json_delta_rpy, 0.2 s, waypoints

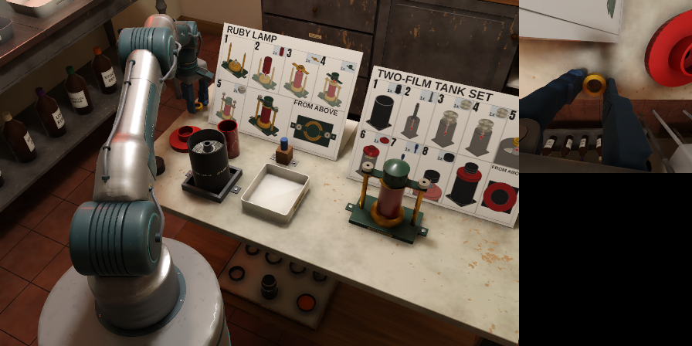R 678 345 27, -4 1 -100, -97 22 4, 34. Base. Camera -276 -473 945, 61 37 -70, 49 -87 -5

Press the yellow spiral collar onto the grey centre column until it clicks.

{"arm": {"position": {"x": -0.4, "y": -0.2, "z": 45.4}, "grip": 0.00}, "base": {"forward": 0.2, "left": -0.2, "turn_left": 0.0}}
